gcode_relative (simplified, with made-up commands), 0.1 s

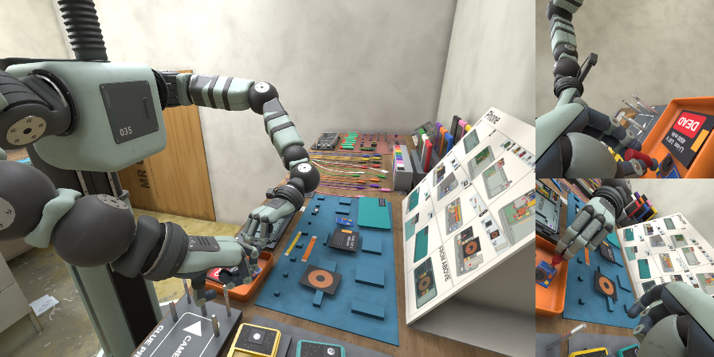R 461 -244 92, 15 14 -98, 69 69 20, 29, tips 13 11 91, 13 67 91, 6 37 62, -8 34 55. L 441 -103 49, -17 -52 -84, 35 76 -54, 5, tips 12 -30 104, 20 -48 105, 6 -48 106, -9 -36 47. Base. Camera 614 -508 381, -29 88 -38, 95 29 -6

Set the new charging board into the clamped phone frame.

T1 G91 G1 X0.0 Y0.0 Z0.0 A0.0 B0.0 C0.0 S29.1
T2 G91 G1 X-0.5 Y-0.1 Z0.5 A0.3 B0.0 C0.0 S0.0
